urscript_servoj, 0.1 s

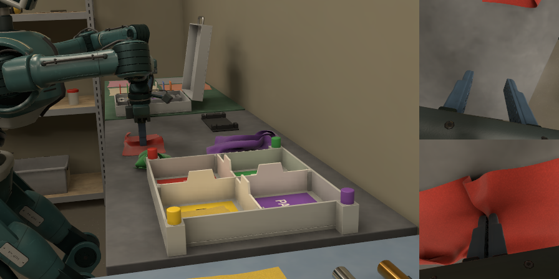R joints 96 14 -104 104 93 -76 89, 379 9 14, 0 1 -100, 1 -100 -1, 2. L joints 99 60 -88 116 99 -97 -33, 398 248 120, -1 0 -100, -100 0 1, 44. Torso joints 307. Base. Camera 310 -1491 401, 18 95 -25, 98 -19 -4
servoj([1.6790, 0.2460, -1.8127, 1.8204, 1.6180, -1.3223, 1.5497]) # right
rq_move(251) # right
servoj([1.7332, 1.0393, -1.5419, 2.0252, 1.7272, -1.6960, -0.5762]) # left
rq_move(153) # left
set_torso([0.307])
set_base([0.000, 0.000, 0.0000])

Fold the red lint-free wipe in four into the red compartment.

servoj([1.6872, 0.2509, -1.8037, 1.8275, 1.6278, -1.3312, 1.5505]) # right
rq_move(253) # right
set_base([0.000, 0.000, 0.0001])
